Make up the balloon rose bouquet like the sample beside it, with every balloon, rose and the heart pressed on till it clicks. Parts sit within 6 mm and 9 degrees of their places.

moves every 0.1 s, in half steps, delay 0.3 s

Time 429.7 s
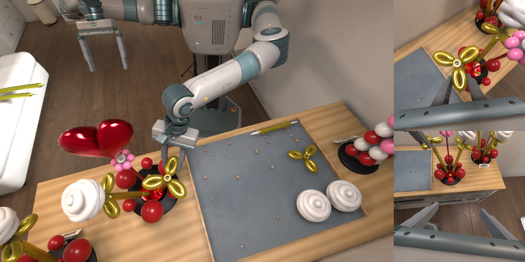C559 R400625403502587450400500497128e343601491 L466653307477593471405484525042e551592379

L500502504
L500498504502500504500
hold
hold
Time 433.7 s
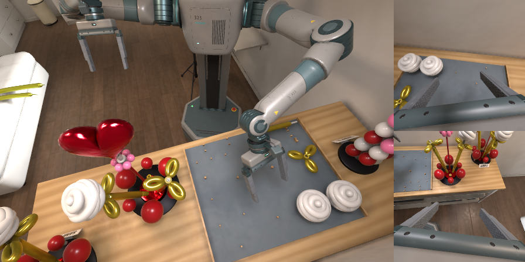C559 R400625403502587450400500497128e343601491 L556672291532578446416496445128e594591381

L635538477488462483500e499570490
L633540479488462483500
L627536478488464483500
L606530484490472485500
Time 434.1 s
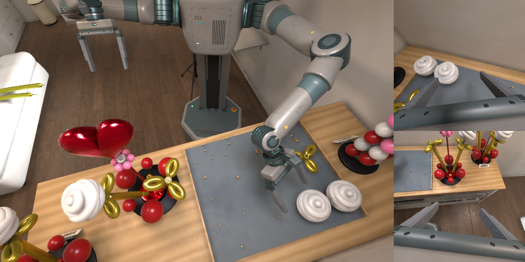C559 R400625403502587450400500497128e343601491 L579679286550570450430499429128e597601380

L580520489491480489500
L545510495495488493500
hold
hold
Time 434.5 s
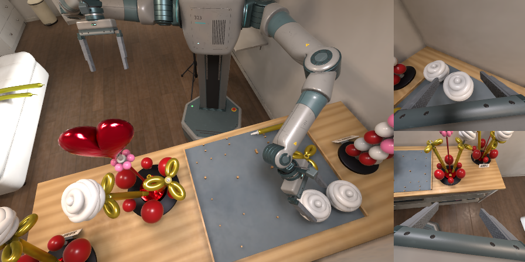C559 R400625403502587450400500497128e343601491 L600686282567562458447501415128e596612378

hold
hold
hold
hold
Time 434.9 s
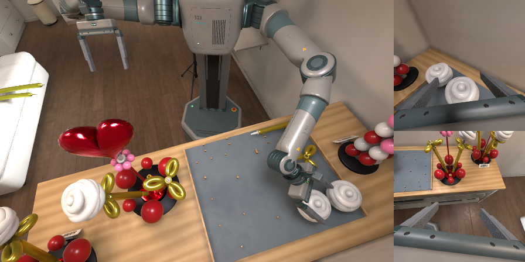C559 R400625403502587450400500497128e343601491 L606688281571559461451500413128e595615378

L502516502
L502538502e492542499
L502570502e482564496
L504590500e478574500
L502590500e470568499
L502572502e476556501
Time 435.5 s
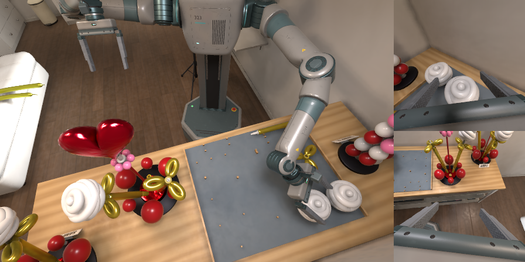C559 R400625403502587450400500497128e343601491 L606690281571559461451500413128e595617378

L500544502e478536500
L502522504
L502508502
hold
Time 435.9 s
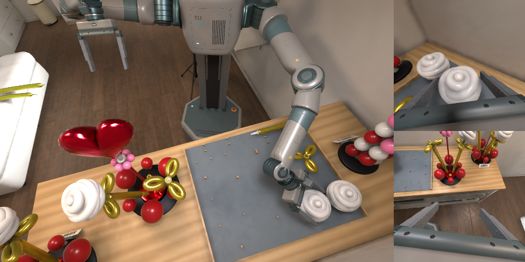C559 R400625403502587450400500497128e343601491 L606704281571559461451500413128e591628378

hold
L502498502500500500483
hold
hold
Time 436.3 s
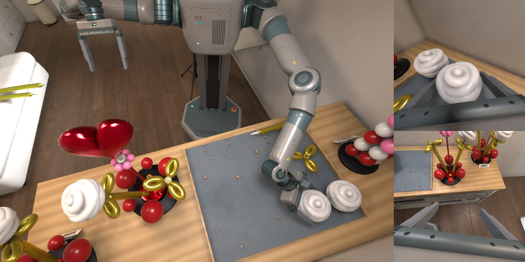C559 R400625403502587450400500497128e343601491 L606708281571559461451500413128e590630378

hold
L502494502
L502478502
L502456502
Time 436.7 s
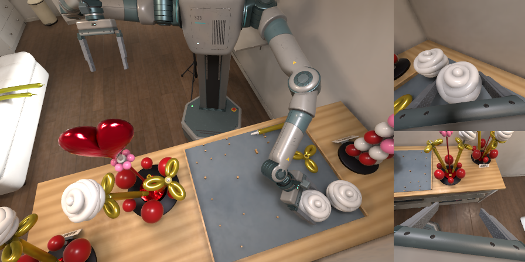C559 R400625403502587450400500497128e343601491 L606708281571559461451500413113e590630378

L500422502500504502500
L492394503500508504500
Re501500494 L473378503499512508500e541412509
L451378505499516510500e535410512
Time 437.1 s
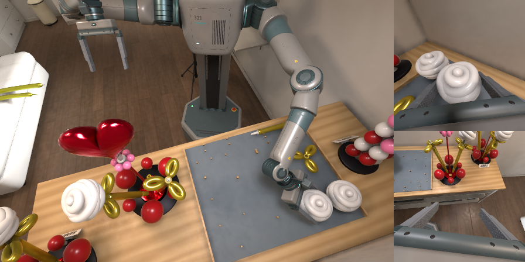C559 R400625403502587450400500497128e343601491 L606704281571559460451500413112e591629378

L425388506499520512500e519418508
L407400506499522510500e507430509
L395412506499522510500
L388420508499522510500
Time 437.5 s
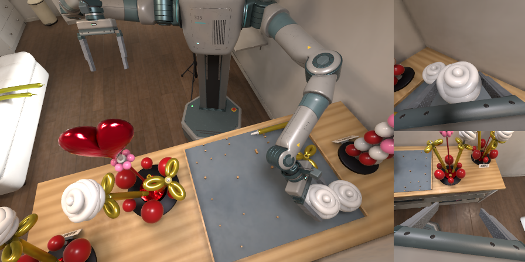C559 R400625403502587450400500497128e343601491 L600684281565561455444497417112e599615379

L382428509499520510500
L378430511499520512500e466460496
L376436512499520512500e460460496
L374436512499520510500
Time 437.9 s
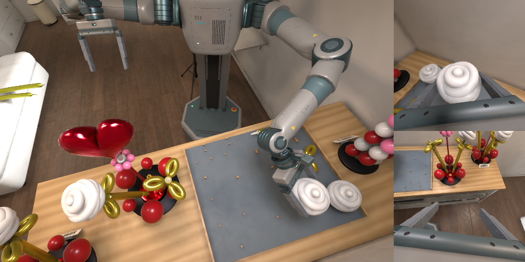C559 R400625403502587450400500497128e343601491 L582669282555564446434493425112e600604380

L374442512499520510500
L372446512499520510500
L372450512499520510500e444478494
L368452511499520510500e438476495
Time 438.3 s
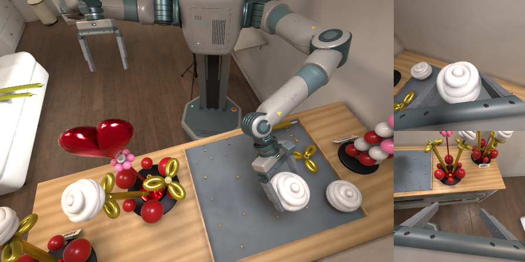C559 R400625403502587450400500497128e343601491 L561658283544567440427489433112e595596380

L368454511499520512500e436478495
L366458513499520512500e434486495
L366466513499520512500e432492494
L364470513499522510500e426494496
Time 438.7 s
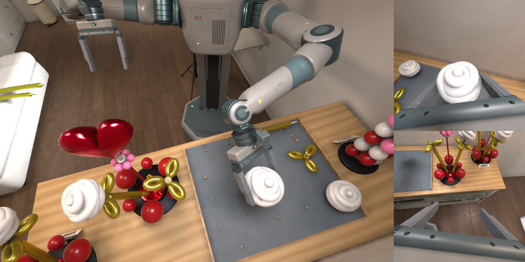C559 R400625403502587450400500497128e343601491 L539650285533569435420484442112e586592379

L364472513499520510500e424498498
L362476515499520510500e422502499
L362476515497520512500e420504499
L362478515497520512500e419504503
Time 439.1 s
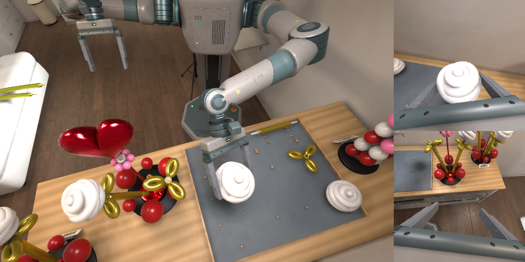C559 R400625403502587450400500497128e343601491 L515644287521570432415479452112e575589379

L365478515497520510500
L370480514499520510500
L392484512499518508500
L418488509499512508500
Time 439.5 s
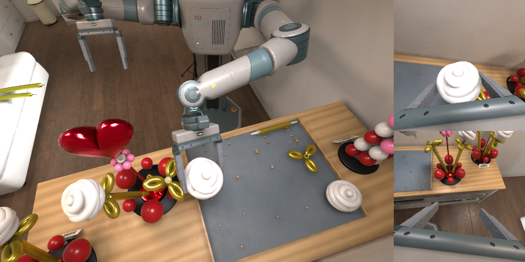C559 R400625403502587450400500497128e343601491 L491641289508570429412473462112e562589379

L455490507
hold
hold
L502498502498502500500
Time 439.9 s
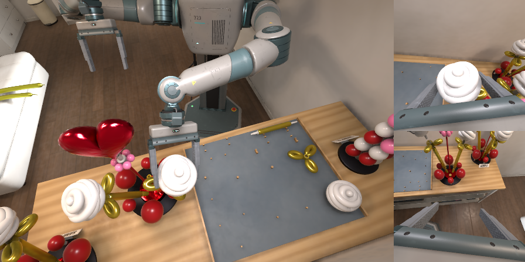C559 R400625403502587450400500497128e343601491 L472638290499570429410469471112e548591380

hold
hold
L502504502500500500504
L502508504
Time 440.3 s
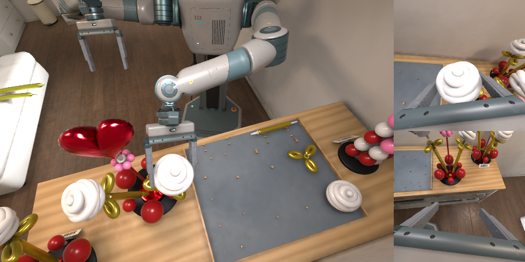C559 R400625403502587450400500497128e343601491 L471638290498570429410468471114e548591380

L500514504
L498514504e486506500
L496516504
L496518504
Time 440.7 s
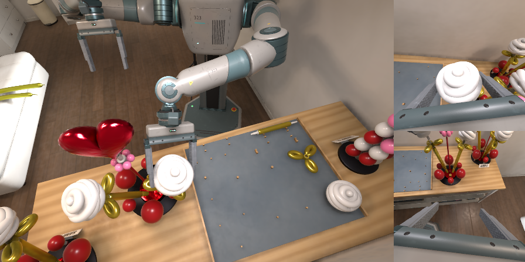C559 R400625403502587450400500497128e343601491 L471640291498570429409468472115e548592380

L493522505500500500500
L491526505
L493520505
hold
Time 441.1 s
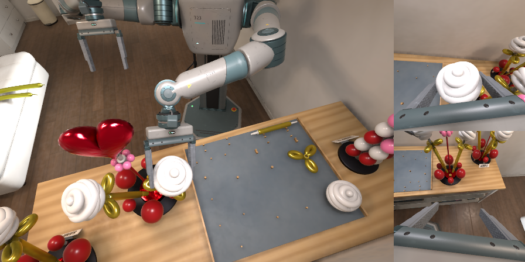C559 R400625403502587450400500497128e343601491 L470643291498570429409468472115e547592380

hold
L496514502
L500502500
L504490500
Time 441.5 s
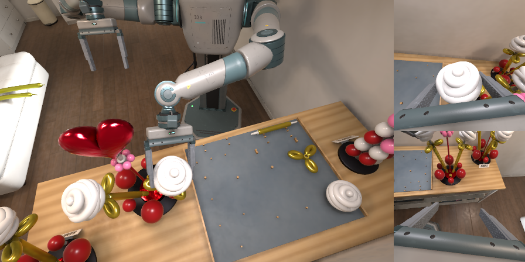C559 R400625404502587450400500497128e343601491 L470643291498569428410468472115e546593379

L506488501
hold
hold
hold
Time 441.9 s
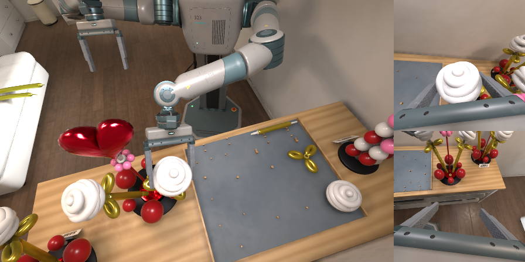C559 R400626403502587450400500497128e343601491 L470643291498570428409469472115e546593380

hold
hold
hold
L502504502
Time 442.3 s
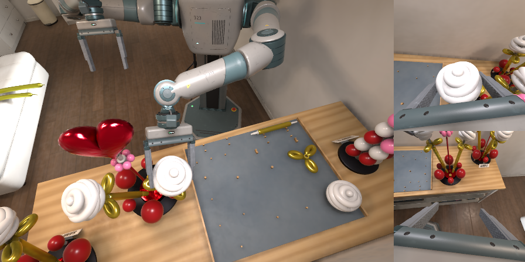C559 R400625403502587450400500497128e343601491 L470642291498570428409469472115e547593380

L500508504
L500508504
L500504504498500500513
L500502504
